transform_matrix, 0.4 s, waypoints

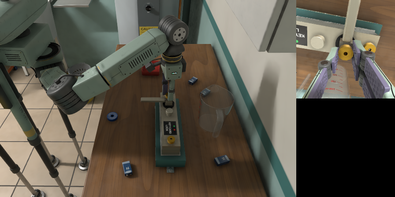R 736 -121 153, 1 -1 -100, -26 97 -1, 23. Base. Camera 730 -742 702, -9 73 -68, 99 10 -2
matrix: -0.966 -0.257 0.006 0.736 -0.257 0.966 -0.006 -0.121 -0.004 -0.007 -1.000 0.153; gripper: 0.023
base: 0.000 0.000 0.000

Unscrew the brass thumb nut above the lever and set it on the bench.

matrix: -0.966 -0.259 0.001 0.734 -0.259 0.966 0.003 -0.119 -0.002 0.003 -1.000 0.166; gripper: 0.020
